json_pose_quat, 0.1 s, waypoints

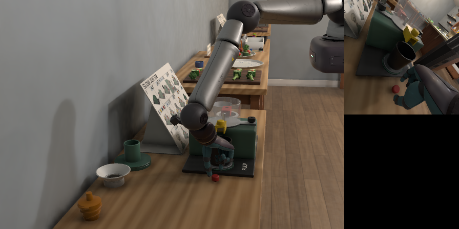R 437 278 42, 0 0 -100, -52 -86 0, 24, tips 15 19 125, 15 74 125, 6 43 74, -10 40 66, -21 39 59. Base. Camera 275 1449 603, 23 -92 -30, -97 -24 -3
{"arm": {"position": [0.437, 0.278, 0.042], "rotation": [0.001, 0.964, -0.268, 0.000], "gripper": 0.024, "thumb": [0.015, 0.019, 0.125], "index": [0.015, 0.074, 0.125], "middle": [0.006, 0.043, 0.074], "ring": [-0.010, 0.040, 0.066], "little": [-0.021, 0.039, 0.059]}, "base": [0.000, 0.000, 0.000]}

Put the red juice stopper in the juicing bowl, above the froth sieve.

{"arm": {"position": [0.438, 0.277, 0.019], "rotation": [-0.001, 0.962, -0.272, 0.001], "gripper": 0.025, "thumb": [0.015, 0.019, 0.124], "index": [0.015, 0.073, 0.125], "ring": [-0.010, 0.040, 0.065], "little": [-0.022, 0.039, 0.059]}}
